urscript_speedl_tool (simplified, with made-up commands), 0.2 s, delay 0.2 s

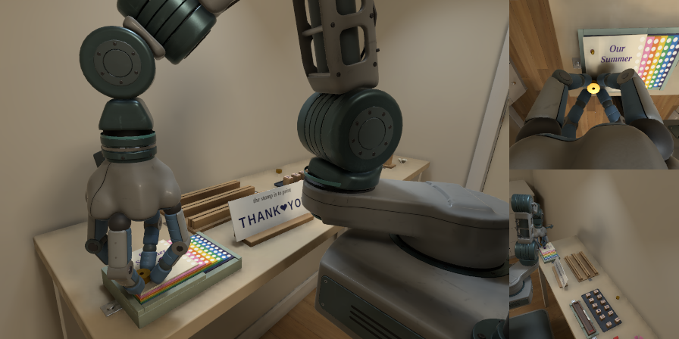R -143 246 328, 1 100 0, 100 -1 2, 20, tips 0 -19 158, 21 0 157, 0 20 158, -21 0 158. Base. Camera 1106, 1 29 96, 100 -4 0

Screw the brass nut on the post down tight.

speedl(in_tool([-0.001, -0.001, 0.003, -0.04, 0.01, 1.83]), a=5)
rq_move(248)
set_thumb([0.000, 0.030, -0.002])
set_index([-0.001, 0.000, -0.003])
set_middle([0.000, -0.004, -0.006])
set_ring([0.028, 0.000, -0.003])
set_base([0.000, 0.000, 0.00])
